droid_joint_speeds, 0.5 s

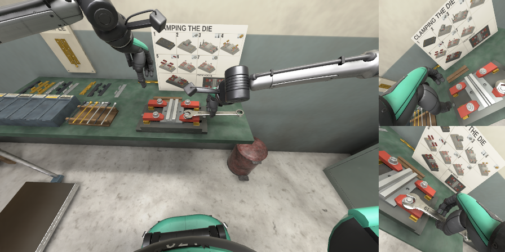R joints 125 47 -123 125 55 -66 93, 495 -130 87, 6 -1 -100, 99 -9 6, 14, tips 14 31 124, 24 60 125, 6 60 125, -10 43 56, -22 42 51. L joints 109 43 -87 104 70 -77 56, 558 99 203, 0 1 -100, -99 13 0, 54, tips 15 -12 125, 23 -81 126, 6 -81 125, -10 -40 66, -21 -39 59. Torso joints 230. Base. Camera 144 -8 427, 64 -7 -76, -9 -100 1

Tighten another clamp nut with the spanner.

[-0.03, -0.28, 0.09, 0.06, 0.17, -0.56, 0.77, 1.00, 0.000, 0.000, 0.000, 0.000, 0.000, 0.000, 0.000, 0.000, 0.000, 0.000, 0.000, 0.000, 0.000, 0.000, 0.000, 0.00, 0.00, 0.00, 0.00, 0.00, 0.00, 0.00, 0.44, 0.000, 0.000, 0.000, 0.000, 0.000, 0.000, 0.000, 0.000, 0.000, 0.000, 0.000, 0.000, 0.000, 0.000, 0.000, 0.001, 0.000, 0.000, 0.000]
